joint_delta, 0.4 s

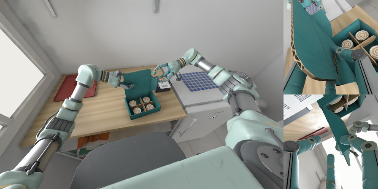R joints 70 52 -64 68 -73 100 35, 549 -246 1016, -4 89 -45, -55 36 76, 46, tips 0 -31 147, 26 15 146, -27 16 146. L joints 54 13 -37 87 117 -92 74, 530 -85 1014, -7 -89 -46, -100 8 -1, 1, tips 0 10 145, 6 -6 144, -6 -5 144. Torso joints 366. Base. Head -15 48. Camera 104 -22 1399, 64 -17 -75, -26 -97 0

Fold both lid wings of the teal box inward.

R499486503512500483519501t500500500i500500500m500500500 L500500500500501499500499t500490495i491508493m510506494 B500500500
